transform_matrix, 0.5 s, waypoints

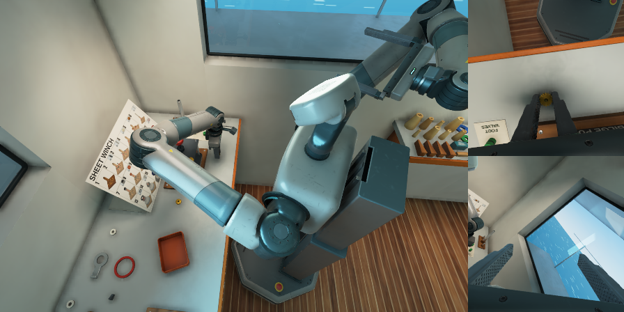R 56 -268 1406, 95 -30 -8, -17 -72 67, 128. L 462 -119 846, 0 0 -100, -38 92 0, 24. Base. Camera 86 430 1783, 26 -50 -82, -89 -45 0
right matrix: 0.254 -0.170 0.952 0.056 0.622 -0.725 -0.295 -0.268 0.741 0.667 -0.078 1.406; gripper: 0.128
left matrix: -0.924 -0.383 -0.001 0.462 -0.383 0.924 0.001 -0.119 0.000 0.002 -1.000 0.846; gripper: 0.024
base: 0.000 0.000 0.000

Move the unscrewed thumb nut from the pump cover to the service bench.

right matrix: 0.253 -0.170 0.952 0.056 0.623 -0.724 -0.295 -0.268 0.740 0.668 -0.077 1.406
left matrix: -0.930 -0.367 -0.002 0.462 -0.367 0.930 0.002 -0.120 0.001 0.003 -1.000 0.839; gripper: 0.040
